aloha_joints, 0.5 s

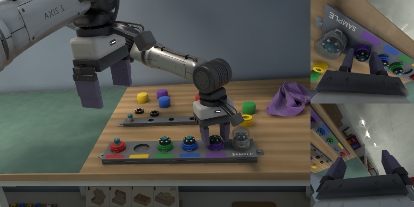R joints 79 11 -83 101 80 -97 89, 446 50 292, 0 0 -100, 0 -100 0, 94. L joints 41 37 -50 73 53 -84 -29, 563 329 48, 0 0 -100, -81 -59 0, 42. Torso joints 461. Base. Camera 772 -411 500, -41 82 -41, 91 40 -11
[0.710, 0.643, -0.870, 1.281, 0.919, -1.469, -0.512, 0.45, 1.375, 0.186, -1.441, 1.756, 1.398, -1.696, 1.547, 1.00, 0.461, 0.000, 0.000, 0.000]

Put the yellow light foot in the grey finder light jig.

[0.726, 0.736, -0.828, 1.400, 0.976, -1.556, -0.503, 0.45, 1.375, 0.185, -1.442, 1.756, 1.398, -1.695, 1.547, 1.00, 0.461, 0.000, 0.000, 0.000]
